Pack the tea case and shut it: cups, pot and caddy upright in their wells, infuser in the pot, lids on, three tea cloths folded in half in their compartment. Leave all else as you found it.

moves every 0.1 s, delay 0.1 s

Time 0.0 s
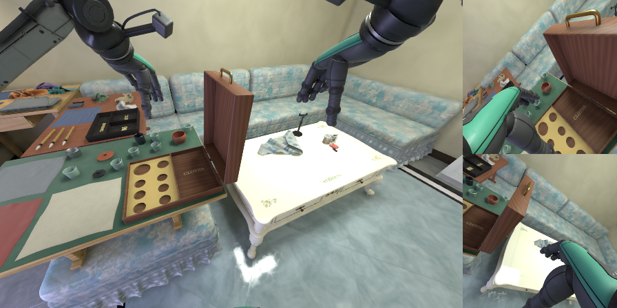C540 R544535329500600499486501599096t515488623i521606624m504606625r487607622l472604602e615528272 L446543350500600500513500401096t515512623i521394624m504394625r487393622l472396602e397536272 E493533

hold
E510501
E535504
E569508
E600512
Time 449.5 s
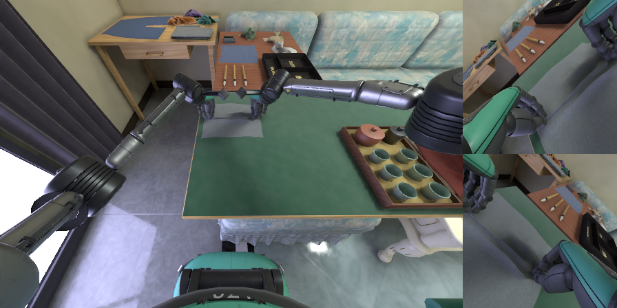C554 R522610377500600498482502598000t514544623i520551626m504548624r488547622l473549609e580535292 L475609378500600500483500401000t516454624i521441626m504445625r487450622l472447610e428573281 E500542

R500494500 L500494500
R500493500 L500494500
R500492500 L500493500
R500492500 L500492500
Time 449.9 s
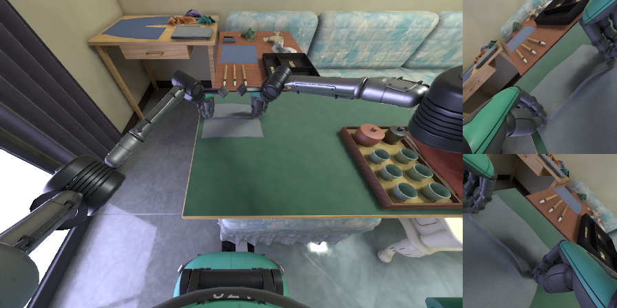C554 R522607377500600498482502598000t514545623i520551626m504548624r488547622l473549609e580534292 L475607378500600500483500401000t516453624i521442626m504445625r487450622l472447610e427572281 E500542

R500491500 L500490500
R500491499 L500490500
R500490499 L500490499
R500491500t503509497i501493497m501499499r500504500l500504500 L500491499
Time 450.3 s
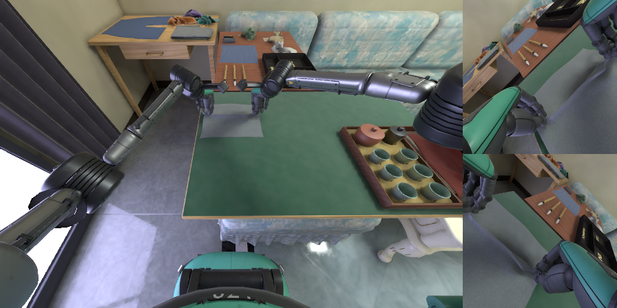C554 R522604377500600498482502598000t514545623i520551626m504548624r488547622l473549609e581532292 L475603378500600500483500401000t516453624i521442626m504445625r487450622l472447610e427571282 E500542

R500491500t502502499i501497499m500501500 L500491500
R500492500t501499500i501498500m500502501 L500492500
R500495500t500500499 L500495500
Ri500497499
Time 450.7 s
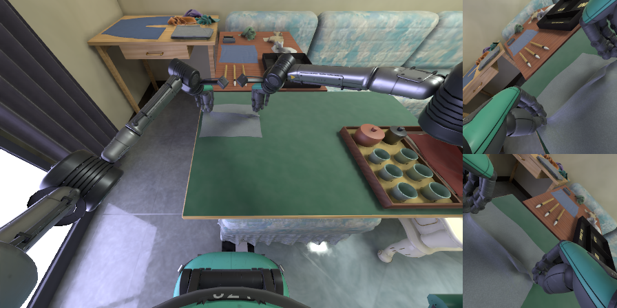C554 R522600377500600498482502598000t514543624i521552626m504550625r488551622l473553609e581530291 L475600378500600500483500401000t516453624i521442626m504445625r487450622l472447610e427570282 E500542

hold
hold
R498502500
R497504500501500500500t501497500i501506501m500504500r499505500l499504500
R496505500t501488501i501515502m500510501r499512500l499511500
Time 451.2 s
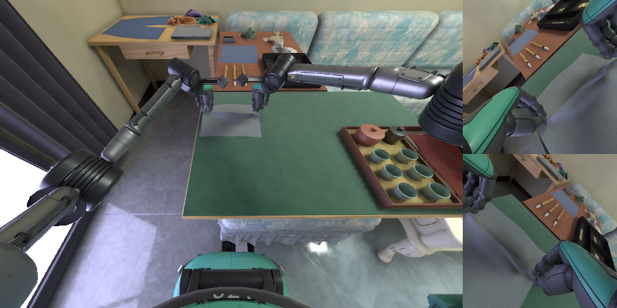C554 R522600377500600498482502598000t514541623i521550625m504550625r488551622l473553609e581530292 L475600378500600500483500401000t516453624i521442626m504445625r487450622l472447610e427570282 E500542

R497505501501500500500t501482501i501520502m500519501r500515500l500516500
R497506501t500484500i500519500m500516500r501510500l500514500
R498506500501500501500r501510500l501509500
R498506500t500497500r500506500l500505500
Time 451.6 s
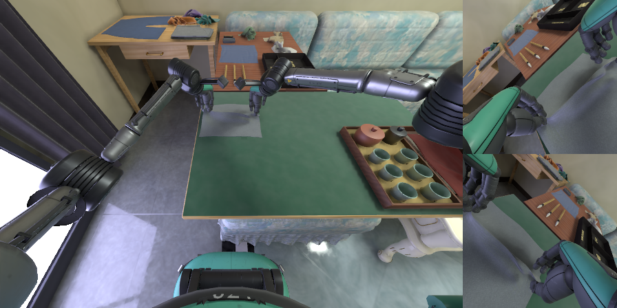C554 R520603378500600499482501598025t514526624i522566628m504567626r487565622l472568610e580532292 L475600378500600500483500401000t516453624i521442626m504445625r487450622l472447610e427570283 E500542

R499507500
R499507500
R500507500t501501500i499499499
R500507500
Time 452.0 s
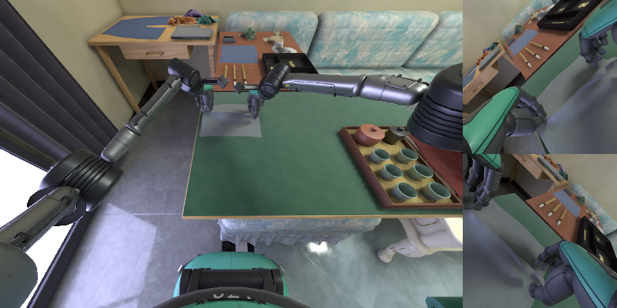C554 R520606378500600499482500598033t514523624i522571626m504570625r488571622l472573610e579533292 L475600378500600500483500401000t516453624i521442626m504445625r487450622l472447610e427570282 E500542

R500507500
R500507500
R500507499
R500505499
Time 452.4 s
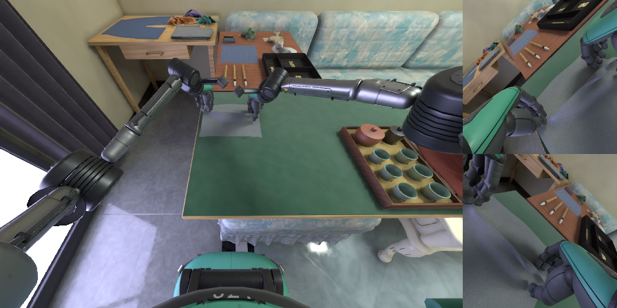C554 R520609378499600500482500598032t515523624i521570625m504570625r488571622l472573610e579535292 L475600378500600500483500401000t516453624i521442626m504445625r487450622l472447610e427570282 E500542

hold
R500499500
hold
Rt500502500i500498500m500497500r500497500l500498500
Rt500504500i500496500m500495500r500495500l500495500
Rt500504500i500496500m500495500r500495500
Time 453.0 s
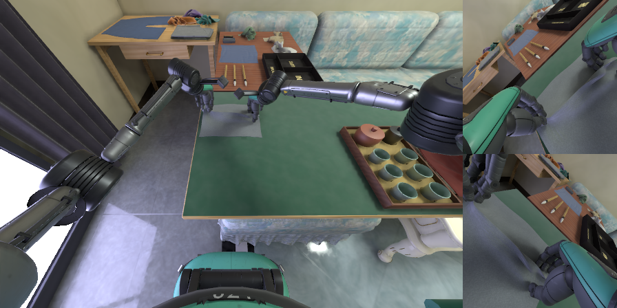C554 R520610378499600500482500598030t515524624i521569625m504568625r488569622l472572610e579535292 L475600378500600500483500401000t516453624i521442626m504445625r487450622l472447610e427570282 E500542

Rt500504500i500496500m500495500r500495500l501494500
Rt500504500i500496500m500495500r500495500l501494500
Ri500496500m500495500r500495500l500494500
Rt500504500i500495500m500494500r500495500l500494500
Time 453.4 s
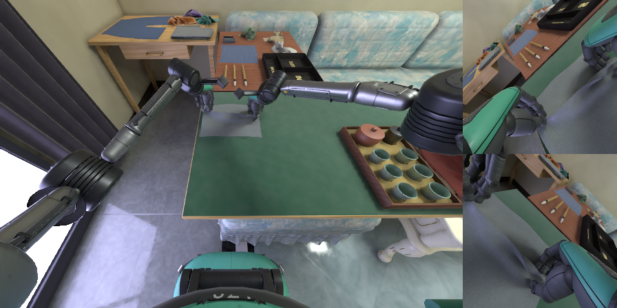C554 R520610378499600500482500598019t515529624i521564625m504562626r488563622l473564610e579535292 L475600378500600500483500401000t516453624i521442626m504445625r487450622l472447610e427570282 E500542

Rt500504500i500495500m500494500r500495500l500494500
Ri500495500m500494500r500495500l500494500
Rt500504500i500495500m500494499r500494500l500494500
Rt500504500i500495500m500494499r500494500l500494499
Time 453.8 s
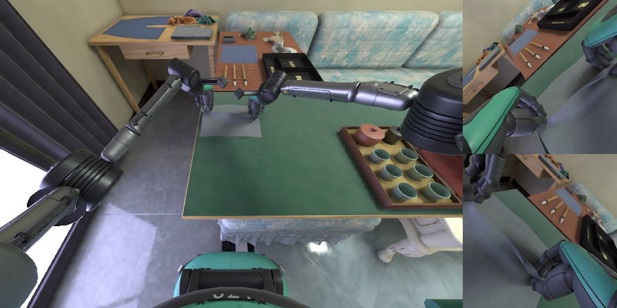C554 R520610378499600500482500598009t515533624i521558625m504555626r487557622l472557610e579535292 L475600378500600500483500401000t516453624i521442626m504445625r487450622l472447610e427570282 E500542

Rt499504500i500495500m500494500r500494500l500494499
Rt499504500i500495500m500495500r500494500l500495500
Rt500505500i500494500m500495500r500495500
Rt500506500i500494499
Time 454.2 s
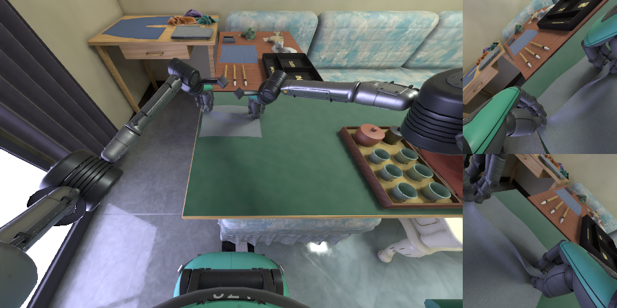C554 R520610378499600500482500598001t515536625i521553626m503550626r487549622l472550609e579535292 L475600378500600500483500401000t516453624i521442626m504445625r487450622l472447610e427570283 E500542

Rt500507499i500494498
Rt501509498i500494498m501495498
Rt501516495i499491497m501494497
Rt502522492i499488495m501492496 L500499500
Ri498487495
Rt502522492
Rm502492496
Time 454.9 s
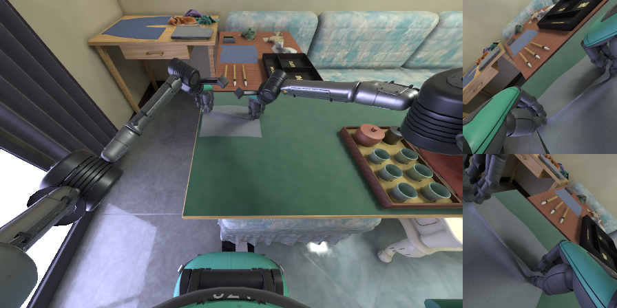C554 R520610378499600500482500598000t515537625i522551626m503550627r487547622l472549610e579535292 L475600378500600500483500401000t516453624i521442626m504445625r487450622l472447610e427570283 E500542

hold
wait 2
R501500500
R501499500
R501497500
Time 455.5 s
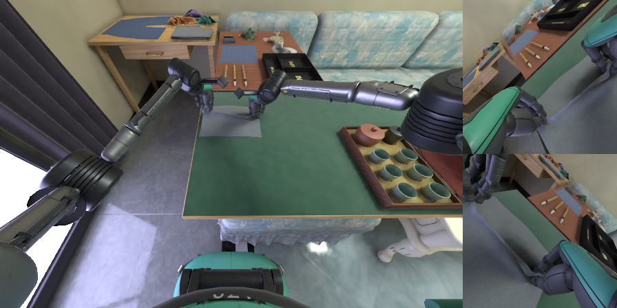C554 R520610378499600500482500598000t514537625i520551626m504550627r487547622l472549610e579535292 L475600378500600500483500401000t516453624i521442626m504445625r487450622l472447610e427570283 E500542

R501495500
R500494499
R500493499
R500492499
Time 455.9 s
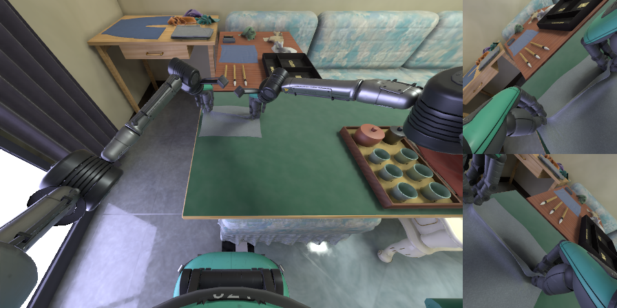C554 R520608378500600500482500598000t514537625i520551626m504549627r487547622l472549610e579534292 L475600378500600500483500401000t516453624i521442626m504445625r487450622l472447610e427570283 E500542

R501491499
R501491499
R501490499
R501490499
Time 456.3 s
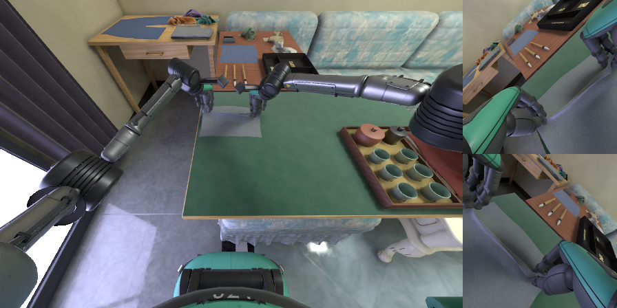C554 R520605378499600500482500598000t514537625i520551626m504549627r487547622l472549610e580533292 L475600378500600500483500401000t516453624i521442626m504445625r487450622l472447610e427570283 E500542

R501490499
R501490499
R501491500
R500494500
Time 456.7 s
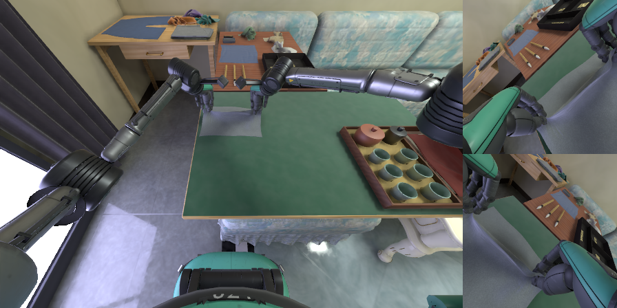C554 R521601377500600500482500598000t514537625i520551626m504549627r487547622l472549610e581531291 L475600378500600500483500401000t516453624i521442626m504445625r487450622l472447610e427570283 E500542

hold
hold
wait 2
R501494499500501500500 L500494499
R501488499501502500500 L500488498500501500500
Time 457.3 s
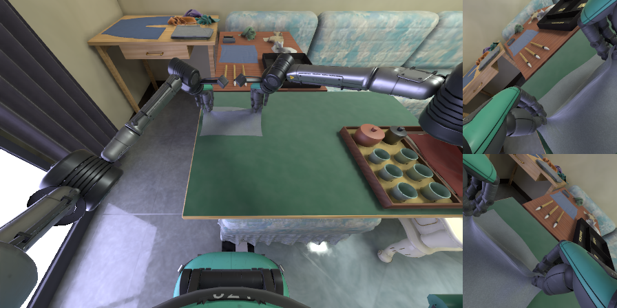C554 R521599377500600500482500598000t514537625i520551626m504549627r487547622l472549610e582530291 L475600378500600500483500401000t516453624i521442626m504445625r487450622l472447610e427570283 E500542

R500484499 L500484498
R500484498 L500484498
R500483498 L499483498
R500484498 L499483498
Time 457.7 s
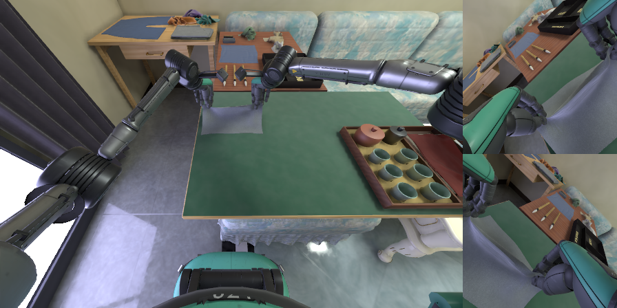C554 R521594377500600501483499599000t514537625i520551626m504549627r487547622l472549610e583528291 L475594377500600500482501402000t516453624i521442626m504445625r487450622l472447610e427568283 E500542

R500483499 L500483498
R501483499e501490499 L500484498
R500483498499499500500 L500484498
R500483498 L499483498
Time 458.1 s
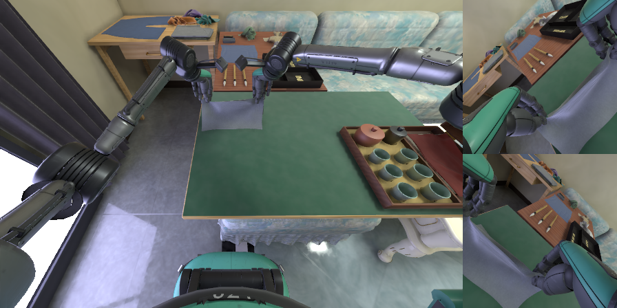C554 R521587376500600500483499599000t514537625i520551626m504549627r487547622l472549610e584524290 L475587376500600500482500402000t516453624i521442626m504445625r487450622l472447610e426566285 E500542

R499484498 L498483497500499500500
R498484497 L498484496
R496485495 L496485495
R496486494 L495486495
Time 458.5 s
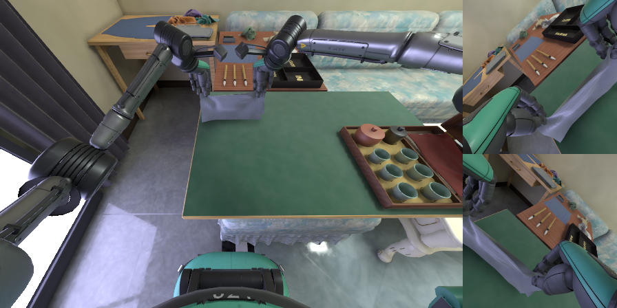C554 R520580375500600500482500598000t514537625i520551626m504549627r487547622l472549610e584521289 L474580375500600500483500401000t516453624i521442626m504445625r487450622l472447610e426564286 E500542

R497491496 L497492496
L499497498
hold
hold
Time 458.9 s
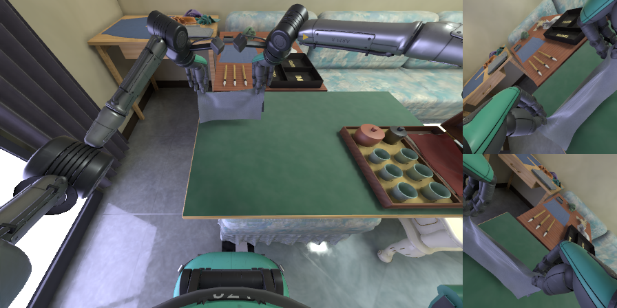C554 R519576374500600500482500598000t514537625i520551626m504549627r487547622l472549610e585519289 L473576374500600500483500401000t516453624i521442626m504445625r487450622l472447610e425563286 E500542

hold
hold
hold
hold
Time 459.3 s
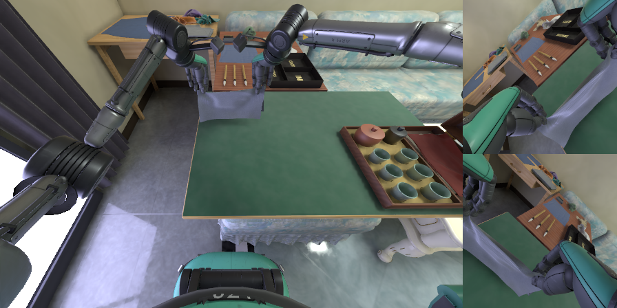C554 R519576374500600500482500598000t514537625i520551626m504549627r487547622l472549610e584519289 L473576374500600500483500401000t516453624i521442626m504445625r487450622l472447610e425563286 E500542

hold
hold
hold
hold
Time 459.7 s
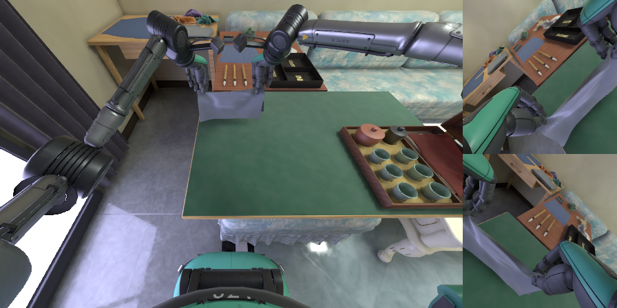C554 R519576374500600500482500598000t514537625i520551626m504549627r487547622l472549610e584519289 L473576374500600500483500401000t516453624i521442626m504445625r487450622l472447610e425563286 E500542

hold
hold
R495493490500505500500 L495493498500505500500
R489488480500509500500 L490488496500510500500
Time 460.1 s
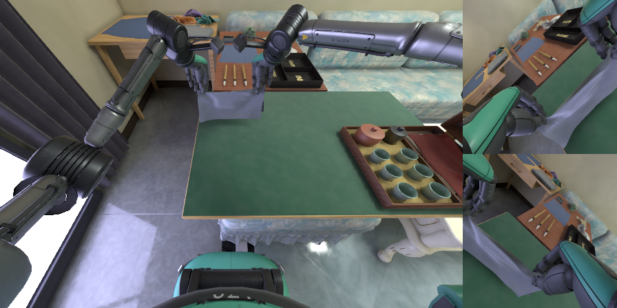C554 R519576374500600500482500598000t514537625i520551626m504549627r487547622l472549610e584519289 L473576374500600500483500401000t516453624i521442626m504445625r487450622l472447610e425563286 E500542

R484486475500511500500 L485487493500511500500
R482489474500511500500 L484490491500511500500e484496496
R481491474500511500500 L484492491500511500500
R481493474500511500500 L485492491500511500500
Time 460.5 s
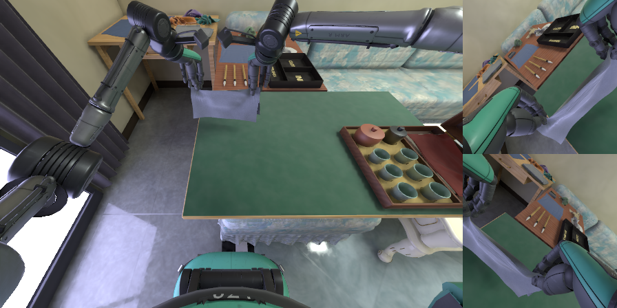C554 R513572365500600500497500600000t514537625i520551626m504549627r487547622l472549610e584515288 L468572371500600500468500405000t516453624i521442626m504445625r487450622l472447610e419562284 E500542

R481493474500510500500 L485493491499510500500
R480493474499510500500 L485493491500510500500
R480492475499510500500 L485493490500510500500
R479493475499510500500 L486493490500511500500
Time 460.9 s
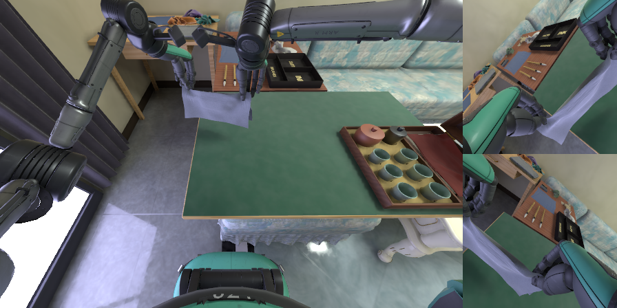C554 R507569355500600501511499599000t514537625i520551626m504549627r487547622l472549610e579511289 L462569368500600500456500410000t516453624i521442626m504445625r487450622l472447610e413562282 E500542

R479493475499510500500e480489503 L486493490500511500500
R479492475500511500500 L487493490499510500500
R479492475500511500500 L487492490499510500500
R478494474499510500500 L487494489500511500500
